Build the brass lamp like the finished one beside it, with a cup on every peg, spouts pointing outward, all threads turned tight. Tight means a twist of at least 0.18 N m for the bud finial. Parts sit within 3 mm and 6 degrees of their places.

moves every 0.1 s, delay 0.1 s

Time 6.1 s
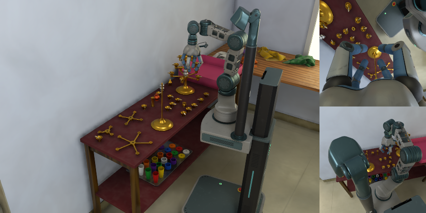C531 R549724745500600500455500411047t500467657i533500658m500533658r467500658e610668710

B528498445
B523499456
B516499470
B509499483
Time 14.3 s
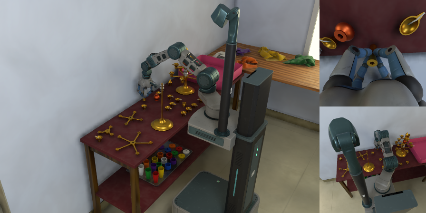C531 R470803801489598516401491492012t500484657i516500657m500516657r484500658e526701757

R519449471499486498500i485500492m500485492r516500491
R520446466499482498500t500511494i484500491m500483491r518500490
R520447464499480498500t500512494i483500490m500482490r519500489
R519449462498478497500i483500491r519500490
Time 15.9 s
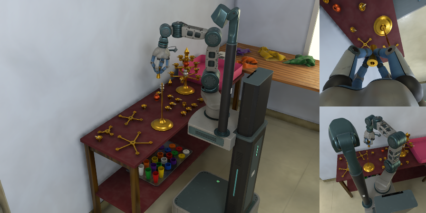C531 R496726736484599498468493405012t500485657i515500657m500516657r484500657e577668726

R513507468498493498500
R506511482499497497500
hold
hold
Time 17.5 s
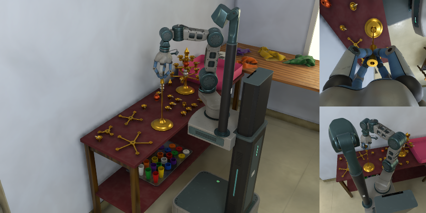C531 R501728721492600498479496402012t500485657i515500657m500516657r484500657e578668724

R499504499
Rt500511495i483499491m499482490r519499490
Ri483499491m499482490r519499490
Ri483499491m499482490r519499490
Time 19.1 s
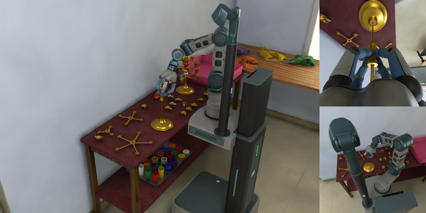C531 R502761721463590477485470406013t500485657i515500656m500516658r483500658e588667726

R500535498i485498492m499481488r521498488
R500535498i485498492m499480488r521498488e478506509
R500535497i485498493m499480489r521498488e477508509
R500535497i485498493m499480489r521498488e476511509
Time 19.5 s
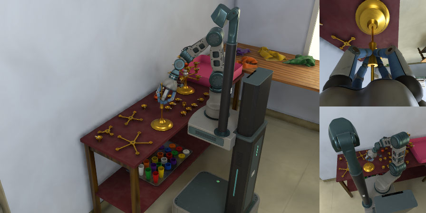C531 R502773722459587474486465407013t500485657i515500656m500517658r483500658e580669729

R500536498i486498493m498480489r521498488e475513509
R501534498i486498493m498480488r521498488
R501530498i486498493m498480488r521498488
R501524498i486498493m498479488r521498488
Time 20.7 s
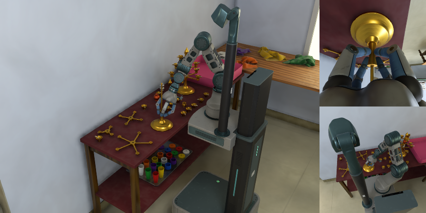C531 R502796721459587473487465407025t500478657i520500656m500523658r477500658e563677735

Rm500508500r492500499
R500496500t500499500m500502500r499500500
R500483500
R505472503i501500500
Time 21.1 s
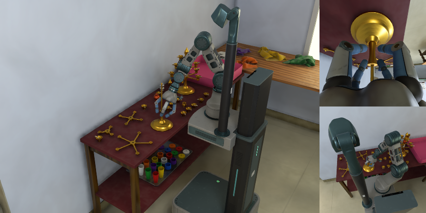C531 R502795721459587473487465407047t500467657i532500657m500533658r466500657e563677735

R519471513
R533474522500501499500e549490496
R538466523500503496500
R535455516501505493500
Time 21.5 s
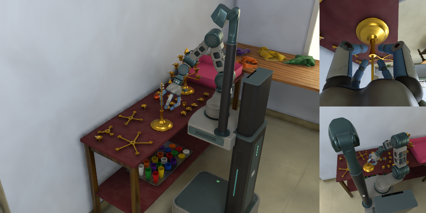C531 R512783727459587474485465408046t500467657i533500657m500533658r467500658e579672732

R523445504501507491500
R512440492501508490500t500504500i495500500m500495500r505500500
R503439481502509489500
R495442473502510488500t500504500i495500500m500494500r505500500
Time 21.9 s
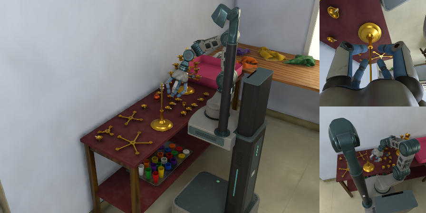C531 R521759727467592479471470409043t500469657i531500657m500531658r469500658e601668723

R488447465502510488500t500504500i495500500m500494500r505500500
R484455458502510488500t500504500i496500500r504500500
R479469450503511488500t500502500i497500499m500496499r504500499
R475485444504511488500t500506498i491500496m500491496r510500496
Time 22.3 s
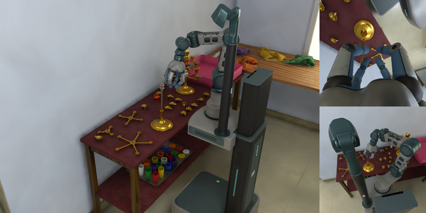C531 R517739712481597487453479414031t500474657i526500657m500525658r474500658e602668724

R472507444504510489500t500502500i496500499m500496499r504500499
R471526448504510490500t500505498i492500497m500491497r508500497e436501483
R472540456504510492500t500498501i504500502m500503502r497500502
R473548464504509493500i504500502m500505502r495500502
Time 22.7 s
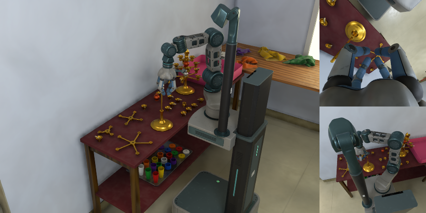C531 R505744691496600495438493422020t500478656i519500655m500518655r481500655e577668724

R472552470503508494500
R470555474503507495500t500499501
R470556477
R469556480500501500500
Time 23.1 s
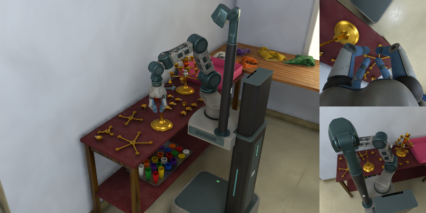C531 R493766679505600500429504429029t500476657i524500657m500523657r476500657e552673713

R468555482
R465555484e457531478
R463555485e458537479
R462552487
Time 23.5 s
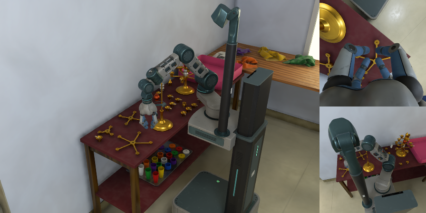C531 R481786672505600501429504430029t500476658i524500657m500524657r476500657e532684702

R464546489
R469537492
R482521496
hold
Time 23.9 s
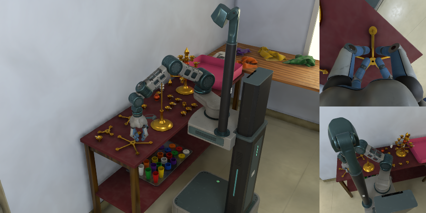C531 R466807667505600500429504430029t500476658i524500657m500524657r476500657e516699695

hold
hold
R499500500
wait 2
R500501500
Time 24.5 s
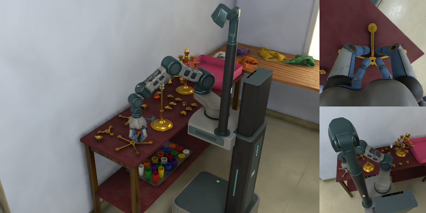C531 R465807667504600500429503430029t500476658i524500657m500524657r476500657e514700695

R500509500
R500517500
R499517500
R500512501t500505500i496500500m500495500r505500500
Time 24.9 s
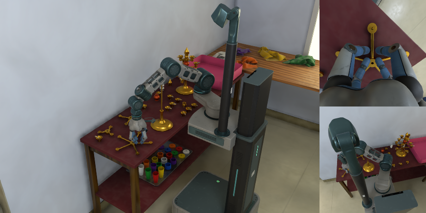C531 R465812667505600500429503430029t500476658i524500657m500524657r476500657e513702694

R500507500
R501505500t500506500i496500500m500495500
R500503500t500506500i496500500m500495500r505500500
R500502500t500506500i496500500m500495500r505500500
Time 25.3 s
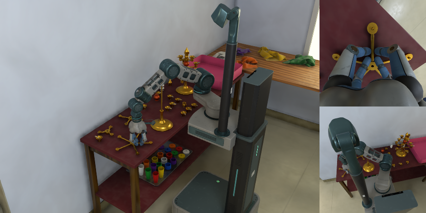C531 R465815667504600500429503430019t500481658i520500657m500519658r480500657e512704694

Rt500500499i496500500m500495500r505500500
Rt500501499i499500500m500498499r501500500
Rt500511494i486500492m500485491r514500492
Rt500521489i473500483m500472482r528500482
Rt500527483i464500473m500463472r537500472
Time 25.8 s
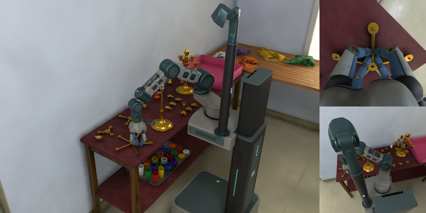C531 R465815667504600500429503430013t500484657i517500657m500516658r483500658e512704694

Rt500525484i466500475m500464473r535500474
Rt500524485
Rt500523485r533500475
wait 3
R501491500500500505500
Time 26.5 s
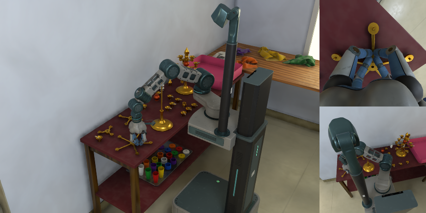C531 R465815667504600500429503430009t500487656i515500656m500514657r486500656e512704694

R502481501500500509500
R503470502500500509500
R504463504500499506500
R505456509500496504500
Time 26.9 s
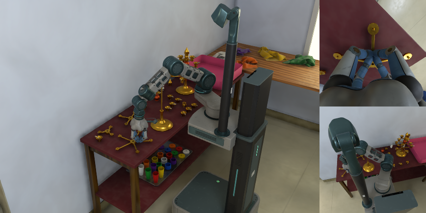C531 R465810668497600500429498430003t500489655i512500655m500512655r489500655e518698695

R510454515500494501500e526477518
R513455518500494500500
R513457519500493500500
R514458520500492500500
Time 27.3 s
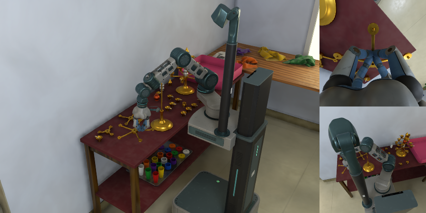C531 R469791673493600500434495425003t500489655i512500655m500512655r489500655e529688702

R515458521500492500500
R516458522500492500500
R515459522500491500500
R515460523500490500500
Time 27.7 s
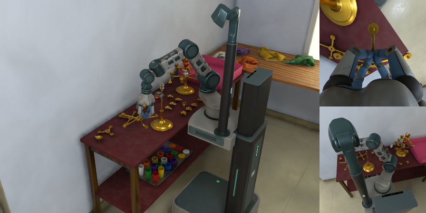C531 R475775681493600499442495418003t500489655i512500655m500512655r489500655e541679709

R516460524500491500500
R517460524500491500500
R517461524500491501500
R518462524500490501500
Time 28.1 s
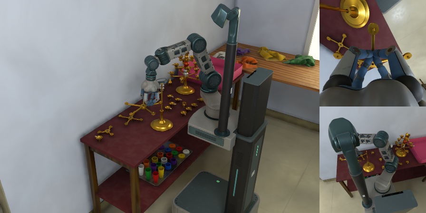C531 R483757691493600497455495411003t500489655i512500655m500512655r489500655e552673717

R519463525500490500500
R520464527500491500500
R520465528500492500500
R522468530500492500500
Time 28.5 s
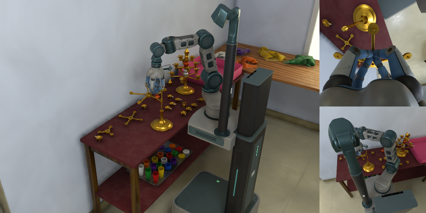C531 R491742702494600497469495405003t500489655i512500655m500512655r489500655e565669722

R523473532500492500500
R525481534500493501500
R525490535500494501500
R523500531500496500500
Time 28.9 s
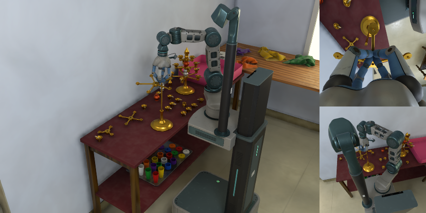C531 R501731715494600496480495402003t500489655i512500655m500512655r489500655e576668726

R518507525499497500500
R509506515
hold
R500499500
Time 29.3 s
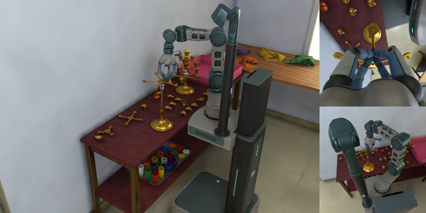C531 R509732726494600495485494401003t500489655i512500655m500512655r489500655e584668726

hold
hold
hold
hold
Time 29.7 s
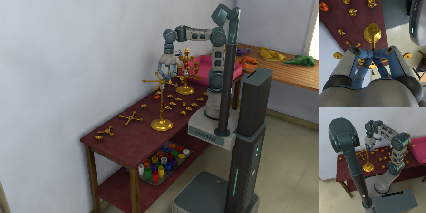C531 R509732726494600495484494401003t500489655i512500655m500512655r489500655e584668726

hold
hold
R500500500
hold
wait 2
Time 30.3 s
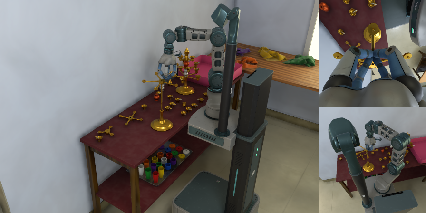C531 R508733726494600495484494401003t500489655i512500655m500512655r489500655e584668726

R500498500499499502500
R500496501498499503500
R501497502498499503500
R501501502
R500504501
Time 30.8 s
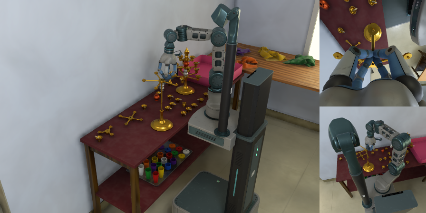C531 R508732726492599494486492401003t500489655i512500655m500512655r489500655e585668726

R500505500
R500505500
R501504500
R500502500
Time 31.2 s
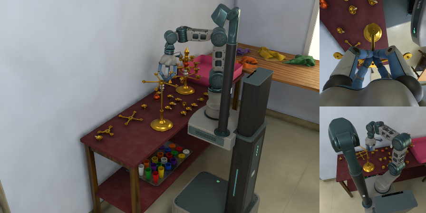C531 R508735726491599493486492401003t500489655i512500655m500512655r489500655e585668726

hold
hold
R501518499498500502500
R501537500497500503500
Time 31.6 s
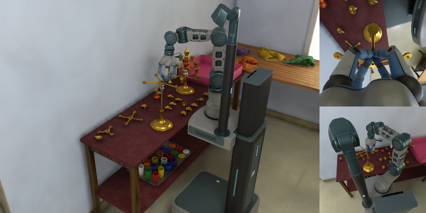C531 R508736726491599493486492401003t500489655i512500655m500512655r489500655e585668726

R501546501497500503500
R501546500498500503500
R501545500
R500544500499500502500
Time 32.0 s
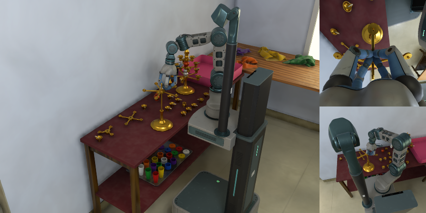C531 R509754726488599490486488402003t500489655i512500655m500512655r489500655e585668727

R500544500e483508501
R500543500
R501538499
R500533500500500500500t500520487i470500478m500468476r530500478
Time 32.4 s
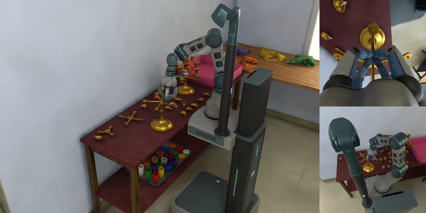C531 R509773727487599489487487402003t500489655i512500655m500512655r489500655e577670727

R500523500t500513492i479500485m500477484r521500485
R500514500t500499499i497500497m500496496r503500497
R500506500t500488502i510500502m500511501r489500502
R501502500t500486503i513500503m500513502r486500503
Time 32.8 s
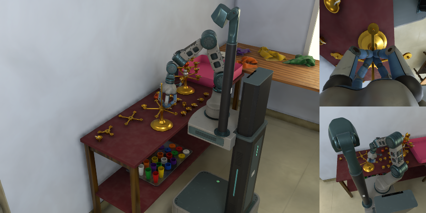C531 R509785726488599489487488402004t500489655i512500654m500512655r489500655e571673728

Rt500485504i515500505m500513504r486500504
R500501500t500493502m500507502r493500502
Rt500499501i502500501m500502501
Rt500502500
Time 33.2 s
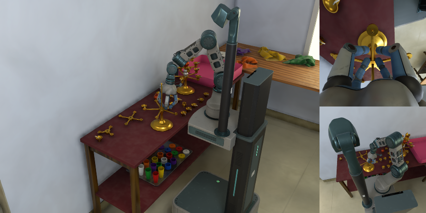C531 R509785726487599489487487402031t500474658i526500658m500524658r476500657e570673728

R500497500i498500499
R502486501
R503474505
R503471517
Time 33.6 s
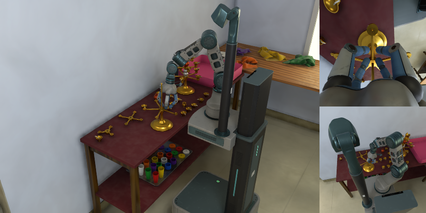C531 R509783727487599489487487402030t500475658i525500658m500524658r475500657e572672728

R502476532t500495500i505500500m500505500r495500500
R501485547t500492500i508500500m500509500r492500500
R500493556500502499500
R499500560500509498500
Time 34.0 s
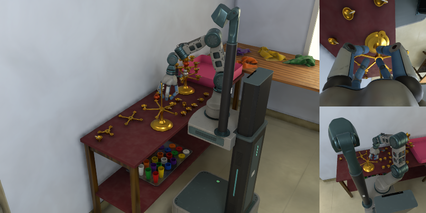C531 R510773739487599489487487402037t500471658i528500657m500528658r472500658e578671731

R499505560501517497500
R498510558501523496500
R497513556501527495500
R496515554502530495500
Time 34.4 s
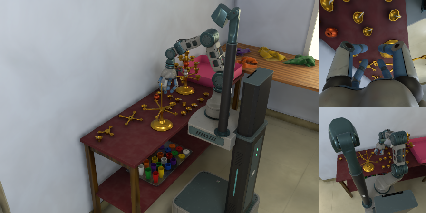C531 R510774764489599492465488407047t500467658i532500657m500533658r468500658e572674740

R496517553502532496500e481518524
R495518551503533497500
R495520551503533497500
R493521550504534497500
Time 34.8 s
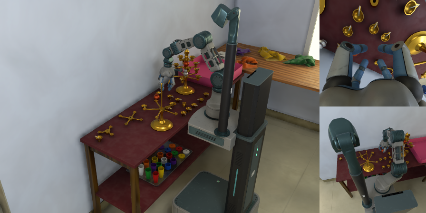C531 R509781787493600497427493432047t500467658i532500657m500533658r468500658e563681751

R492521549504534497500
R491521550504533498500
R490521551504532499500
R490519552505530499500
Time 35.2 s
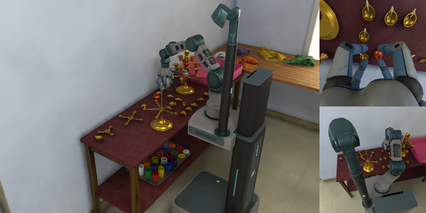C531 R507790809498600503403499474047t500467658i533500657m500533658r468500658e553691762

R489516552505527499500
R489511548504522500500
R490507540504516500500
R494503523503509500500
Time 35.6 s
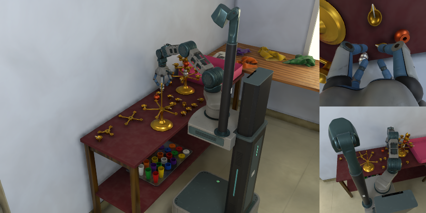C531 R503797831502600508401501513047t500467658i533500657m500533658r468500658e543706772

hold
hold
hold
R499500500
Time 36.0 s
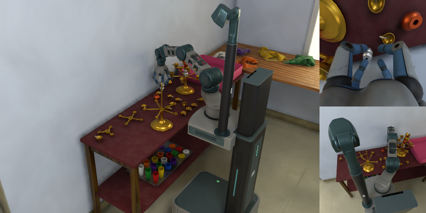C531 R502798837503600510402501521047t500467658i533500657m500533658r467500658e540711775

hold
hold
R497489492499507501500
R494477482498515502500
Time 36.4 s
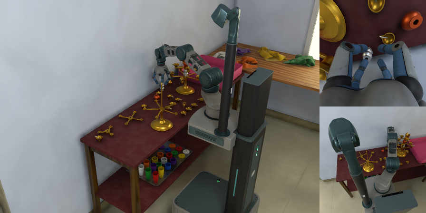C531 R502798837503599510402500521047t500467658i533500657m500533658r467500658e540711774

R490468473496524503500e505479488
R489465468494530503500
R490465472494528502500
R493469479495521501500
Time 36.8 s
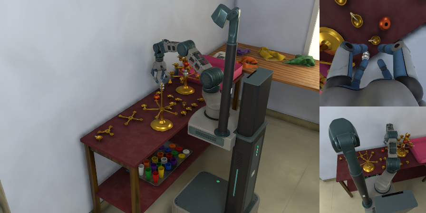C531 R498784825501600504417499555047t500467658i533500657m500533658r467500658e542702770

R497481489497512501500
hold
R500499500
hold
